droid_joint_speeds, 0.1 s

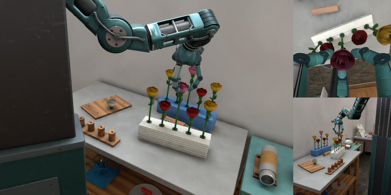R joints 99 38 67 41 -104 96, 74 -501 262, 0 0 -100, -100 7 0, 38, tips 0 -27 152, 25 14 151, -22 13 151. Torso joints 831. Base. Camera -537 -71 583, 80 -38 -46, -39 -92 8

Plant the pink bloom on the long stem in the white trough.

[0.00, -0.01, 0.06, 0.01, -0.04, 0.03, 0.74, 0.000, -0.053, 0.016, 0.076, 0.046, 0.025, -0.070, 0.040, 0.025, 0.000, 0.000, 0.000, 0.00]
